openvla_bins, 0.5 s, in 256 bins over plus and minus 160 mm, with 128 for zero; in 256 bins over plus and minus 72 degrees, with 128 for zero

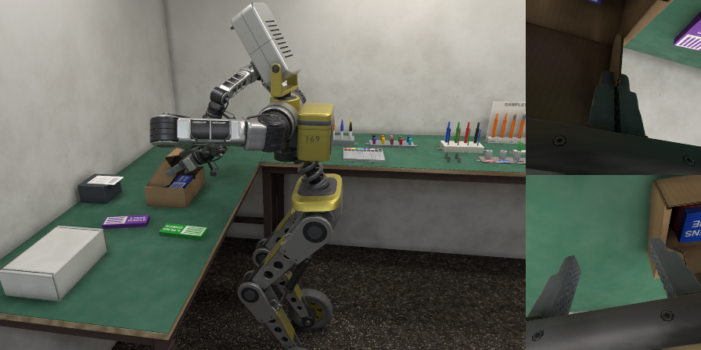R -235 -136 1690, -29 87 41, -7 40 -91, 69. L -334 -11 1447, -84 43 32, -13 41 -90, 2. Base. Camera 1432, -3 -92 -38

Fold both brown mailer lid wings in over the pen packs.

100 73 93 136 70 80 161 128 128 128 128 128 128 0 128 128 128
